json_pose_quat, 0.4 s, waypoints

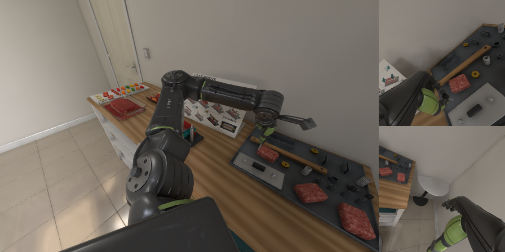R 281 -286 365, 0 0 -100, 100 0 0, 96, tips 15 -12 123, 21 106 124, 4 106 125, -13 107 122, -28 104 102. L 465 346 133, 0 0 -100, -89 -45 0, 2, tips 15 -34 124, 16 -57 125, 7 -46 63, -10 -43 56, -22 -42 51. Base. Head 71 37. Camera 49 82 497, 26 75 -61, 94 -33 0
{"right": {"position": [0.281, -0.286, 0.365], "rotation": [0.001, -0.707, -0.707, 0.001], "gripper": 0.096, "thumb": [0.015, -0.012, 0.123], "index": [0.021, 0.106, 0.124], "middle": [0.004, 0.106, 0.125], "ring": [-0.013, 0.107, 0.122], "little": [-0.028, 0.104, 0.102]}, "left": {"position": [0.465, 0.346, 0.133], "rotation": [0.000, -0.851, 0.525, 0.000], "gripper": 0.002, "thumb": [0.015, -0.034, 0.124], "index": [0.016, -0.057, 0.125], "middle": [0.007, -0.046, 0.063], "ring": [-0.010, -0.043, 0.056], "little": [-0.022, -0.042, 0.051]}, "base": [0.000, 0.000, 0.000], "head": [1.237, 0.650]}

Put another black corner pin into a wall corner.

{"right": {"position": [0.280, -0.286, 0.365]}, "left": {"position": [0.359, 0.473, 0.135], "rotation": [0.000, -0.846, 0.533, 0.001], "gripper": 0.001, "thumb": [0.018, -0.050, 0.119], "index": [0.018, -0.042, 0.119], "middle": [0.007, -0.045, 0.063], "ring": [-0.011, -0.043, 0.056], "little": [-0.022, -0.042, 0.050]}}
